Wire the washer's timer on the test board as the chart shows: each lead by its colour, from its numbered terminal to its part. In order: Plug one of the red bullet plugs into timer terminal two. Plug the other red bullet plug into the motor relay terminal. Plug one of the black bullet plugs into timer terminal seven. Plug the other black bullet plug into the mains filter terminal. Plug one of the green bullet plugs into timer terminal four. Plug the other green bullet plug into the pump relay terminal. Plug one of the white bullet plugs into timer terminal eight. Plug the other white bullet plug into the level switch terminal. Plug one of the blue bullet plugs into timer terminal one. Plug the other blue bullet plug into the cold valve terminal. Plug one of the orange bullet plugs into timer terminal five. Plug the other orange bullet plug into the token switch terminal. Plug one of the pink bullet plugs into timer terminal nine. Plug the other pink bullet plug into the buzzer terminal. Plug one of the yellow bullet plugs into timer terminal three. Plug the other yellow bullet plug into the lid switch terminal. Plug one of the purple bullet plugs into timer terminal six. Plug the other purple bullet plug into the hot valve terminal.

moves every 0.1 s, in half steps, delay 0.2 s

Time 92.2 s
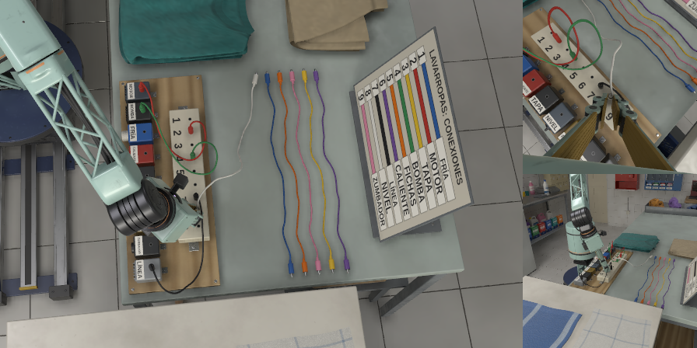C570 R475904369525594525572499430011e392768431

hold
R500500500500500500510
R500500500500500500509
hold
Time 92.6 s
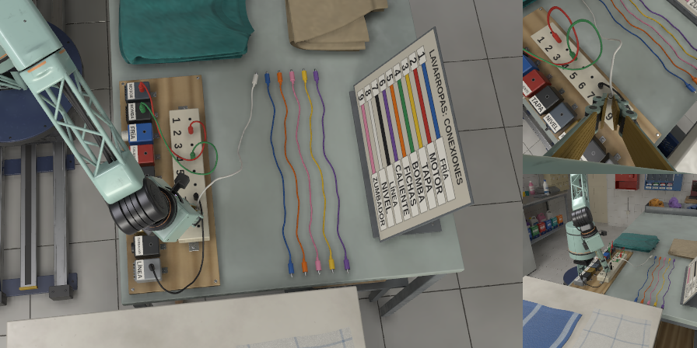C570 R475904369524594525572500430011e392768432

hold
R497482499
R492452494
R485426494503506501500
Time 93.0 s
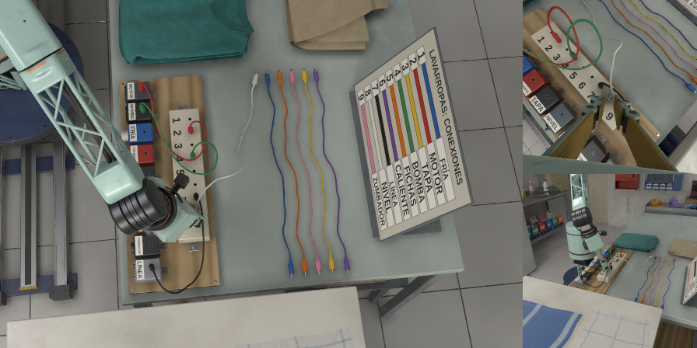C570 R475903369524594525572500430021e392768432

R480418503505514503500
R484424514509524503500
R489430525514530504500
R503452535516532505500
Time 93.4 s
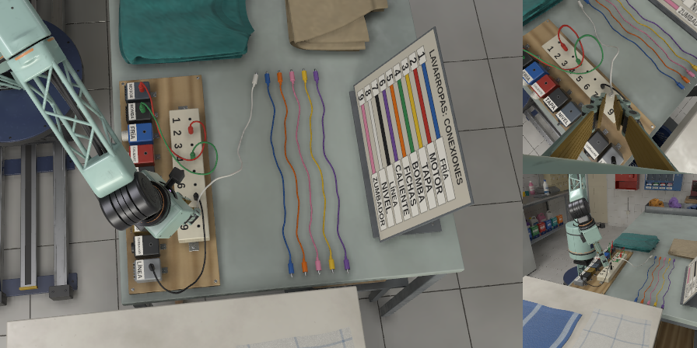C570 R472889369525594525567502426021e387759436

R514474548522532508500
R520490559523530511500
R522498558523528511500
R522498558523528511500
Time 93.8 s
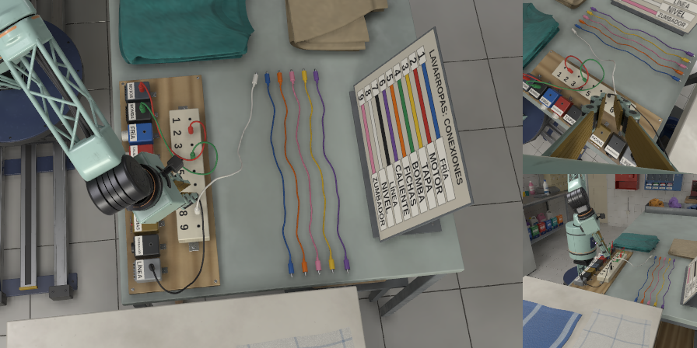C570 R473880377528592529547514413021e386755440

R518500553525528511500
R518500553525528513500
R517500551523528513500
R519500551523528513500
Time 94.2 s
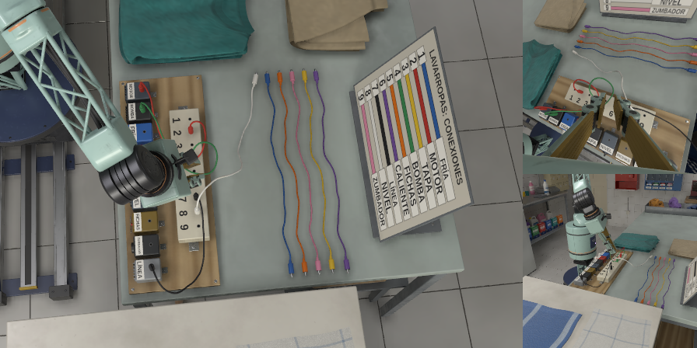C570 R477879389527589538526531408021e389755442

R518498549523528513500
R518500549524526515500
R518498549522526516500
R518498547523526518500
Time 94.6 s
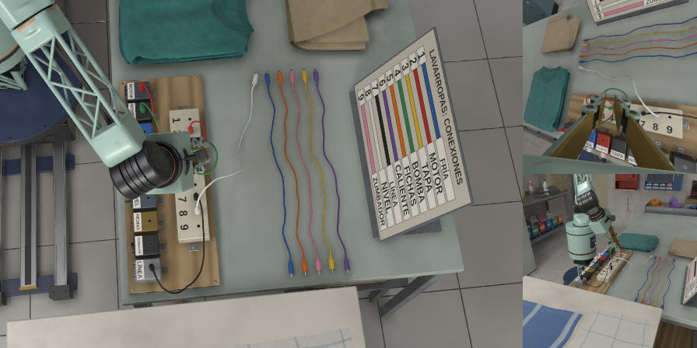C570 R480879398527585545506545411021e391755443

R520498546523526518500
R520500546523526518500
R520498546523524518500
R519498544521524518500
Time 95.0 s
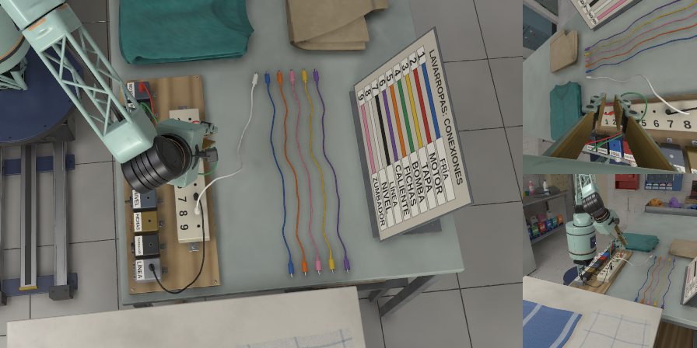C570 R485879410526581553479558422021e395757444

R519498544522524520500
R520496546522524520500
R520498546522524520500
R520498546522522520500
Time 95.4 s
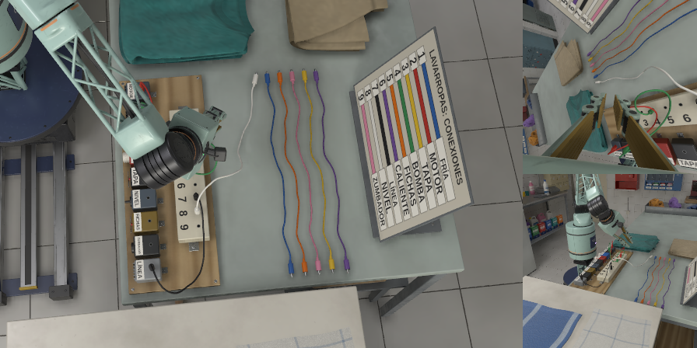C570 R489878419525576560457564437021e398759446

R521498544522522522500
R521500544522522522500
R522500546523522524500
R522504546523520524500
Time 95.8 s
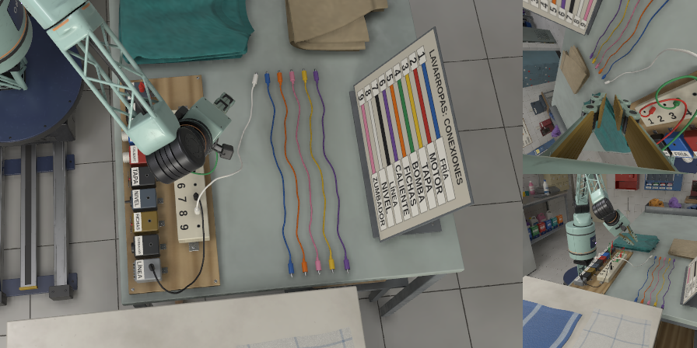C570 R494878429524570567437564455021e402761447

R523508545521520525500
R523512543521518525500
R521516544521518525500
R522524539522518527500
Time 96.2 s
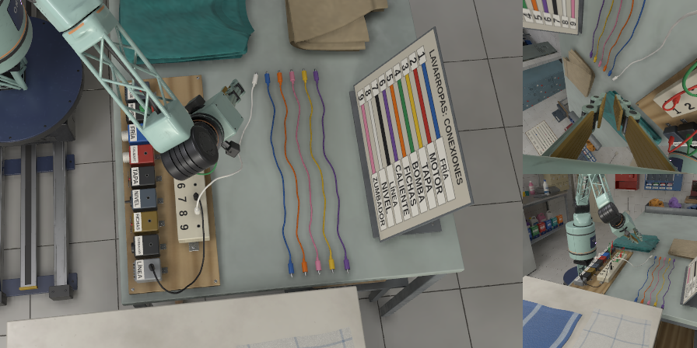C570 R498879438522564573421556475021e407765447

R519526538522516527500
R520530535522516527500
R520538535520516529500
R519542532520516529500
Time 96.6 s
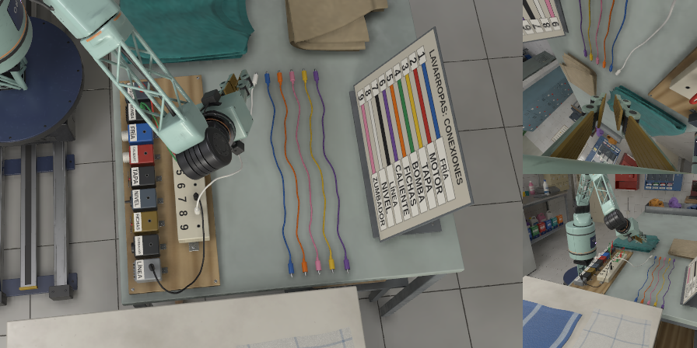C570 R503884446520557580409541493021e414773446

R518546528520514529500
R516550524520514529528
R517556526518514530500
R515558527517512526500
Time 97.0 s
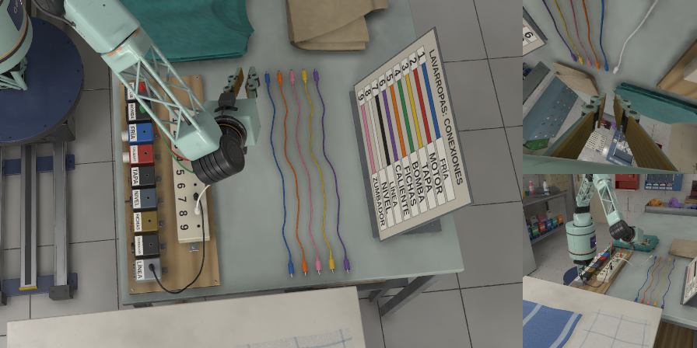C570 R506891452517551585403523506021e419781445

R515556525513510521500
R510540518509506514500
R505520509
R501504502500502500500
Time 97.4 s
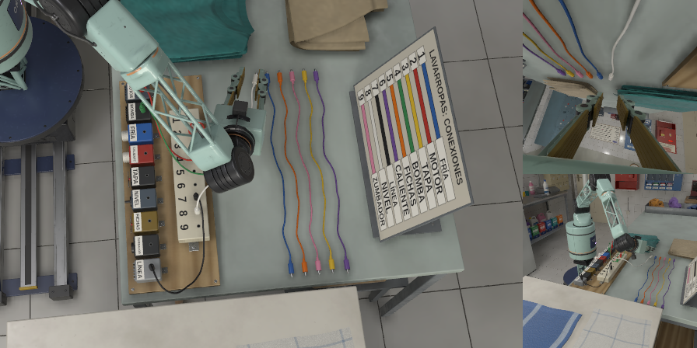C570 R510904458515542589401501516049e427796442

hold
hold
hold
R504518511498504501472
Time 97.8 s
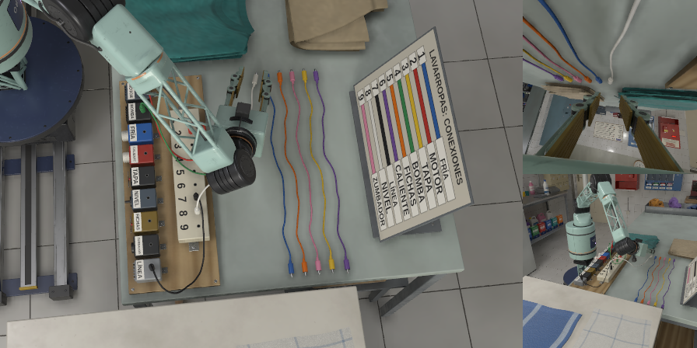C570 R510905459515542590401500517049e427796442

R507536521497506499500
R506542519
R502536506
R500530500
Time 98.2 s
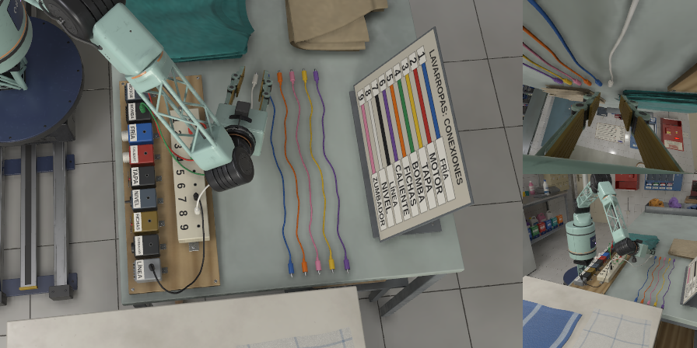C570 R511909461517543589402500519047e428796443

R502524499
R502514499
R502508499
hold
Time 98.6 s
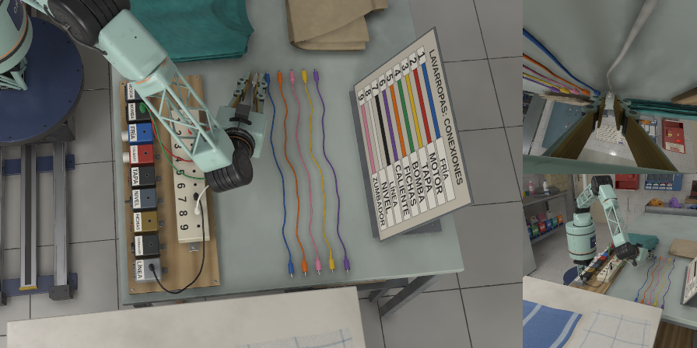C570 R512916462518543589402500519021e429801442

R500502500500500500480
R500500500
hold
hold
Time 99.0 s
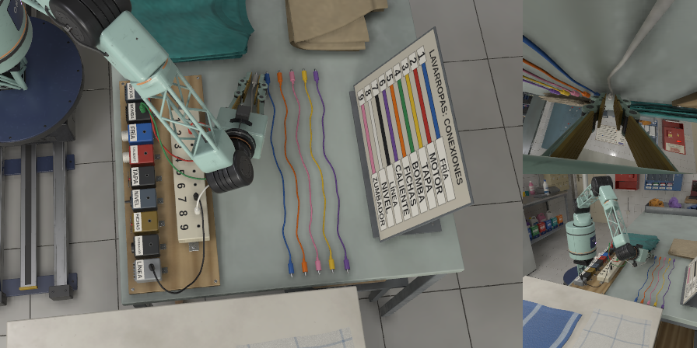C570 R512917462518543589402500519021e430801442

hold
hold
R497484497499500496500
R491454491495500491500
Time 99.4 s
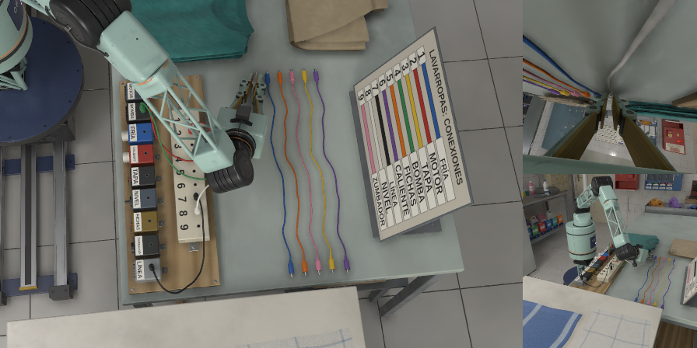C570 R512917462518543589402500519012e430801442

R480430477489498485500
R468424462481496475500
R461430454477494470500
R459438453475494470500
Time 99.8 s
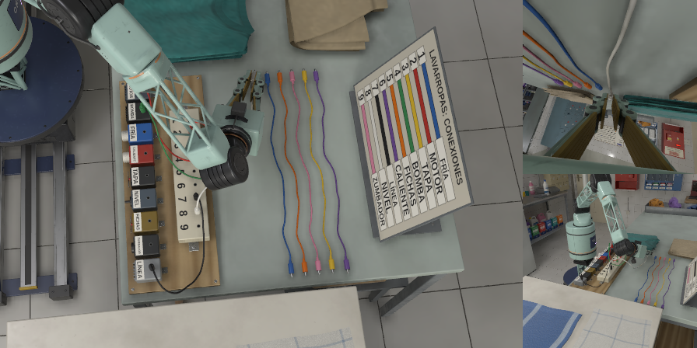C570 R510909460520544587402507519012e425793443

R459446454474492473500
R460452456474490473500
R462458456474488473500
R462462456473488475500
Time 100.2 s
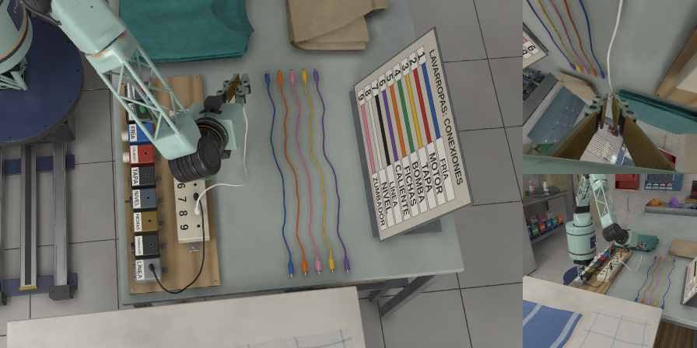C570 R500894449530555578407535511012e409770445

R465468457473488475500
R463472458473488475500
R462476456471486476500
R462478456470486479500
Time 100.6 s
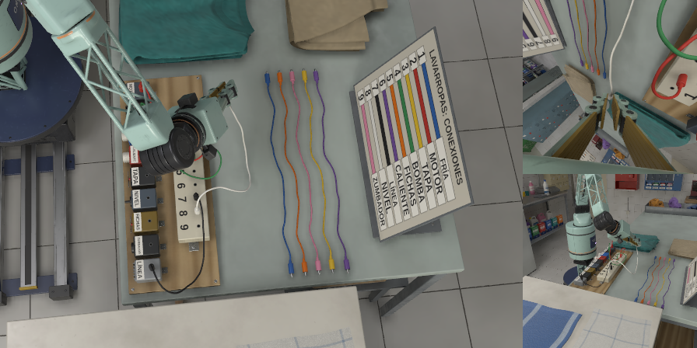C570 R493887441535562571414551498012e401760447

R462480456470486480500
R463484458470484480500
R463488458470484480500
R463490458469484483500
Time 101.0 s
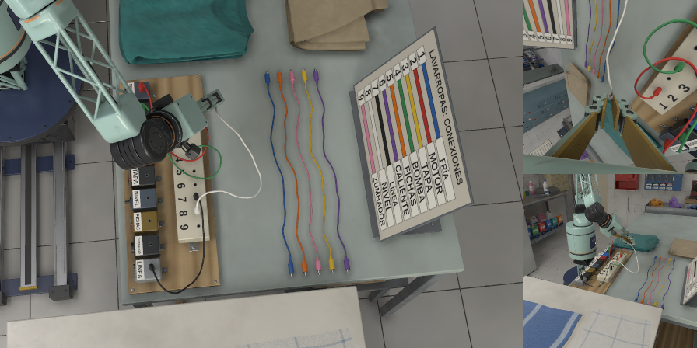C570 R485883432540569561425563478012e391751449

R463490458468482485500
R465490457468482485500
R465490457468482485500
R463492458468480485500
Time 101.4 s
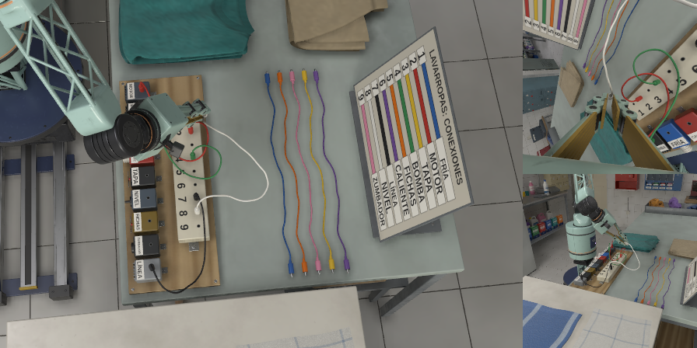C570 R477881423543575550439565456012e383743452

R463492458468480487500
R463492458469480489500
R465492457467480490500
R464490455466480492500
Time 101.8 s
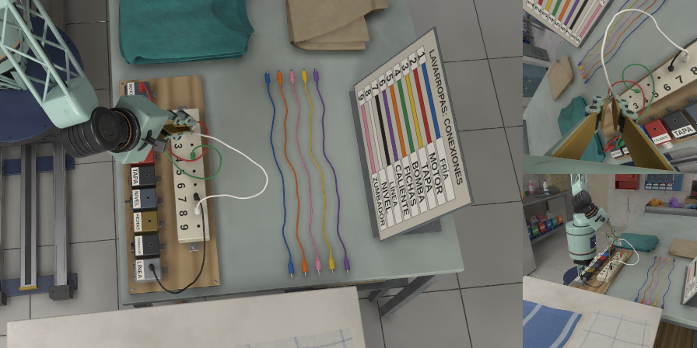C570 R468879413546580538456558431012e374736455

R462492456468480494500
R462492456468478494500
R461494454466478494500
R460494450467478496500
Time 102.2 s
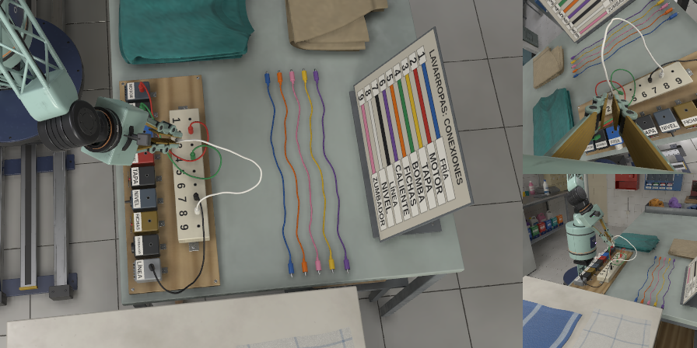C570 R461877403547584526471542414012e368732458

R457494447467478496500
R456504445468478498500
R456518443468478500500
R455538441470476504500
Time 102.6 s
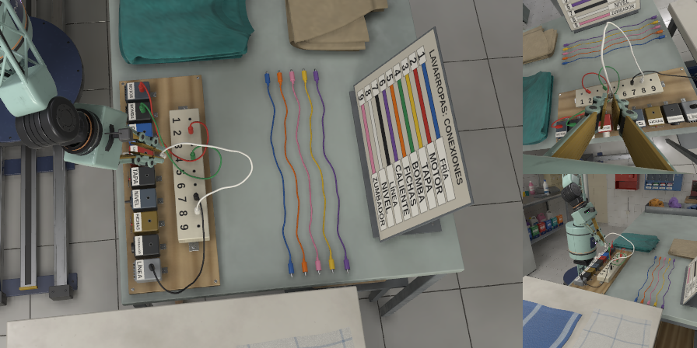C570 R453876394547587516486525404012e363729459

R465552451475476506500
R479560469481480506500
R491548484489488506500
R498526494495496504500
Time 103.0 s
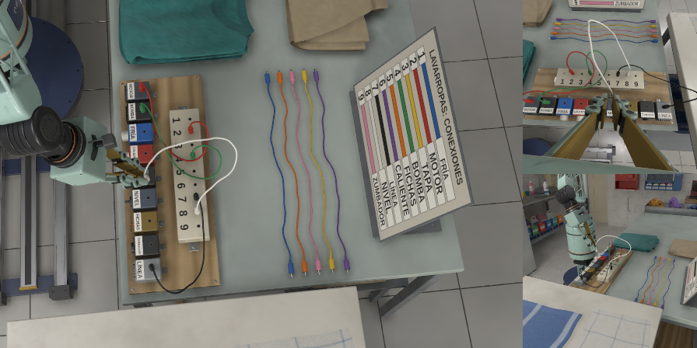C570 R444884382544590506506503400012e362732454

hold
R501500502498500501500
hold
hold
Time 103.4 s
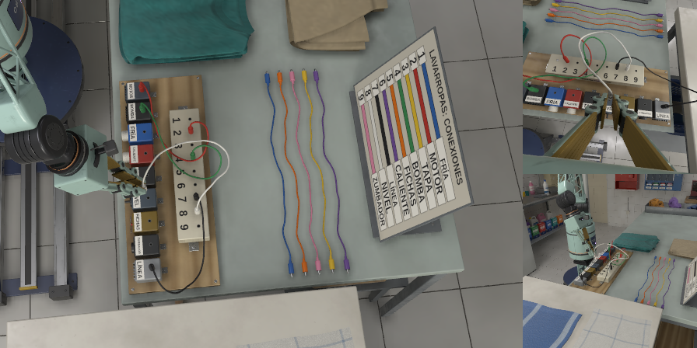C570 R443889381542591504510500400012e363733453

hold
hold
R501524497
R501546496497500499500
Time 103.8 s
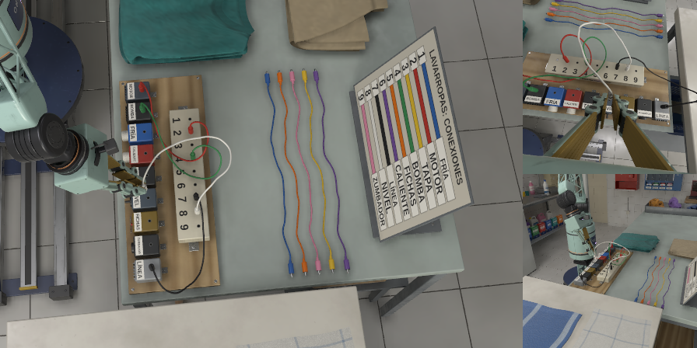C570 R443889381542591504510499401012e363733453

R503552497
R500538500
R500530500
R500526500
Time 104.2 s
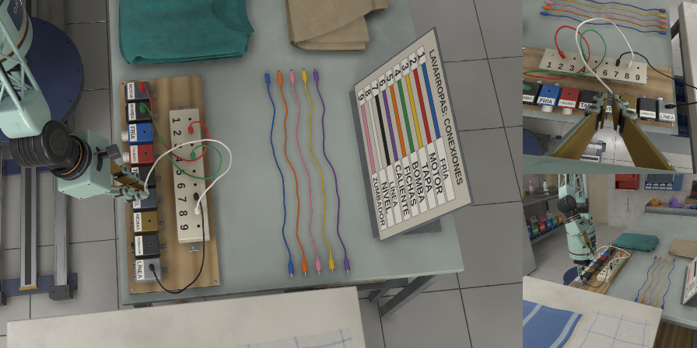C570 R443896380543590503510499401012e365736450

R500518500
R500516500
R499516498
R500520500
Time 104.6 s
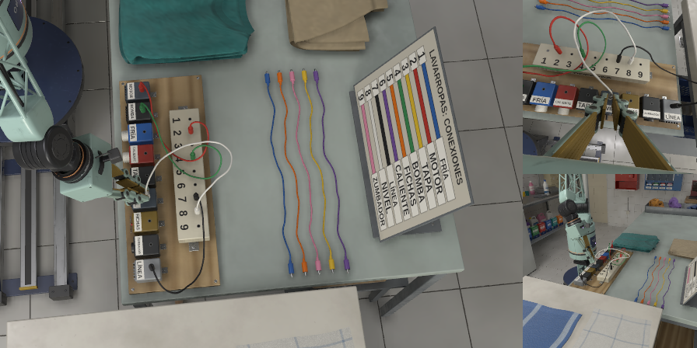C570 R443901380543590503510499401012e367738447

R500524500
R500526500
R502526499
R502520499
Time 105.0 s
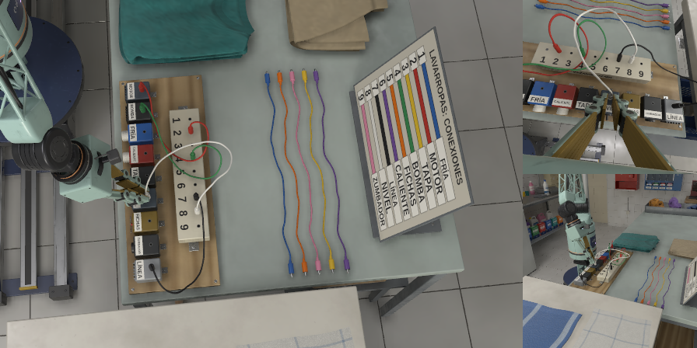C570 R443903380544590503510498401012e367739446

R500510500
R500504500
R500502500
hold
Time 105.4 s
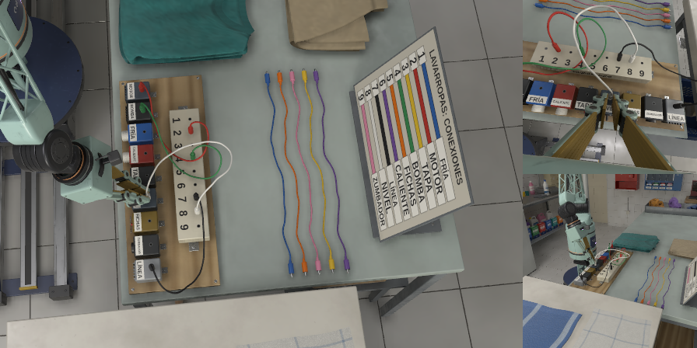C570 R443904380544590503510498401012e367740446

hold
R500502500500500500510
R500502500501500502508
hold
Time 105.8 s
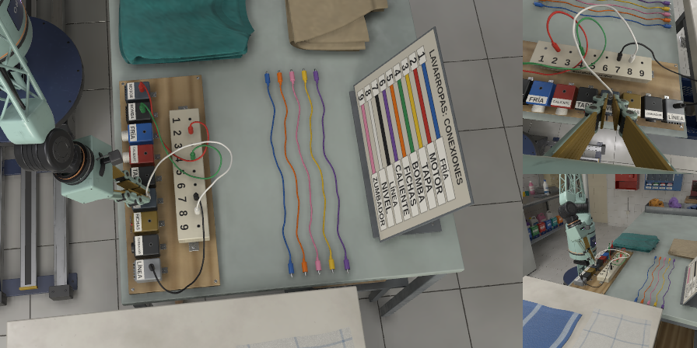C570 R443904380543590503510499401012e367740446

hold
hold
hold
R502482499
R509452501
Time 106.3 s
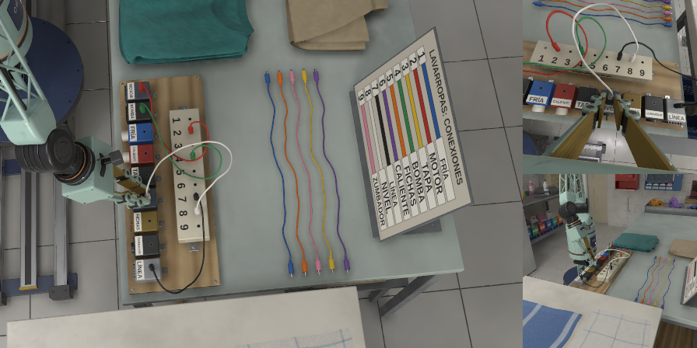C570 R443904380542591503510499401020e368740446

R511418503502506499500
R509400503509514495500
R510402511517520494500
R519420525525524494500
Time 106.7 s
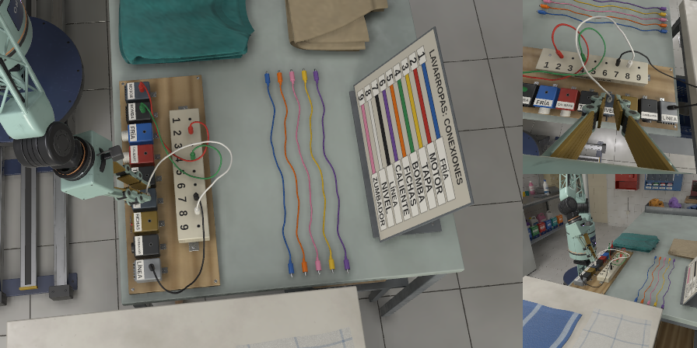C570 R445892381543590503507500400020e364733453

R533446542530524496500
R543470553534522499500
R550490561536518501500
R550498561539518502500
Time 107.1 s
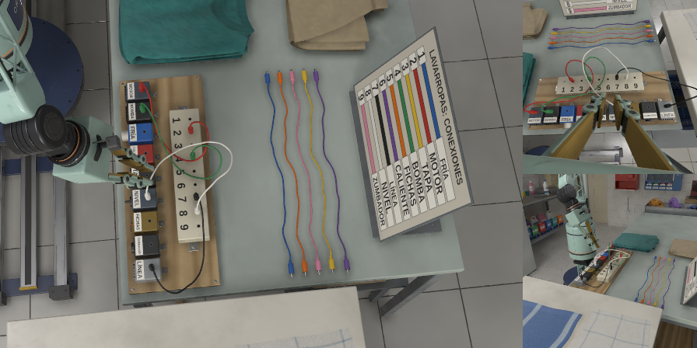C570 R450877387547588510490517402020e363730458

R547498558537518504500
R546500556537516504500
R546500554538516506500
R542500551537518509500
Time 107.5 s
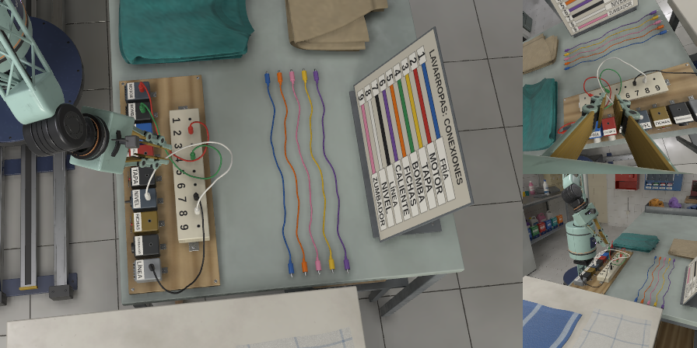C570 R460875399546585525476539411020e369733456

R544498551537516511500
R542500551535516511500
R543502547535514511500
R542496549536514513500
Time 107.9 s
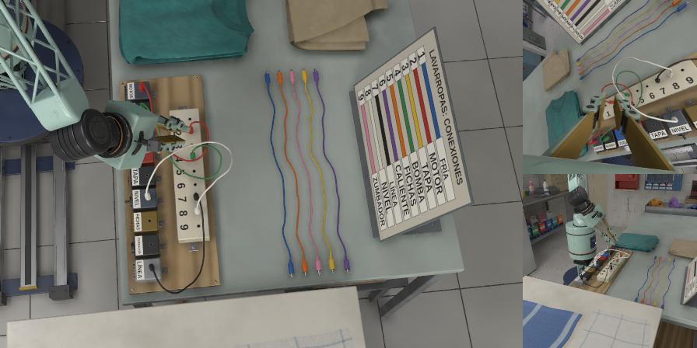C570 R469875410544580540461557428020e376739453

R543500547535514516500
R543498547534512518500
R543498547534512518500
R543498547534512520500
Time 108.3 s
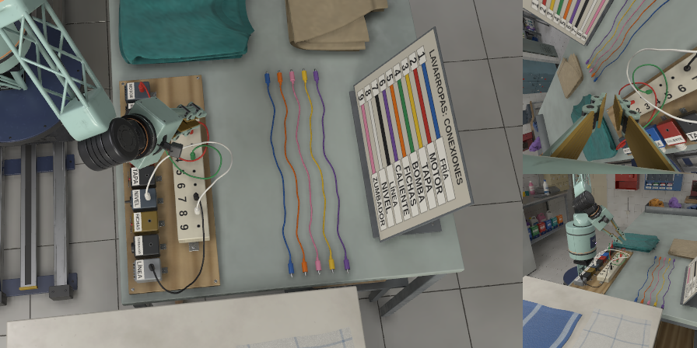C570 R477875419540575553449566445020e382744450

R543498547532510521500
R547498547531508523500
R548498549531508523500
R548500549530508526500
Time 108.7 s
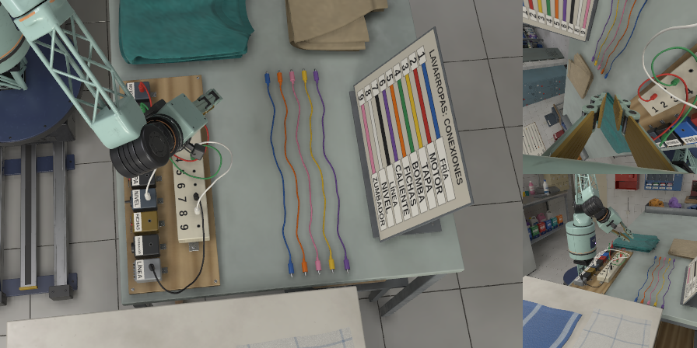C570 R487874430533567567432566467020e395755447

R549504551528506527500
R551508551528504528500
R551514551527504529500
R550526549525502530500
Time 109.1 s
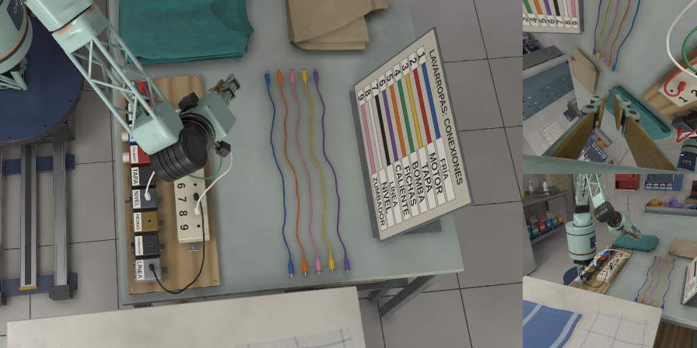C570 R497874440523559578419555483020e407766446

R548534549525500530500
R547546546523500532500
R543556540522500533500
R540566537520500534500
